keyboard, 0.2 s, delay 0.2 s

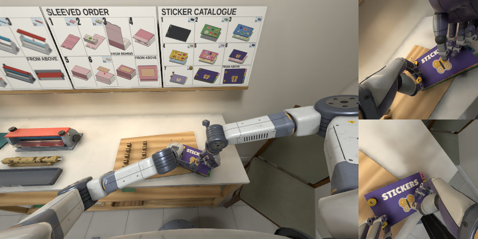R 107 572 270, -56 82 -10, 81 57 14, 13, tips 15 33 124, 23 61 125, 6 61 126, -10 40 66, -21 39 59. L -3 578 289, 0 100 4, -30 4 -95, 11, tips 16 -35 123, 24 -60 125, 6 -62 125, -10 -40 63, -21 -39 57. Base. Head -3 45. Camera 622, 0 71 70, 100 0 0

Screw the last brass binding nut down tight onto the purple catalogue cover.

R> z7 L> a1 e22 x11 thumb 0 -1 -1 index 0 1 -1 middle 0 1 0 ring 0 0 -2 little 0 0 -1
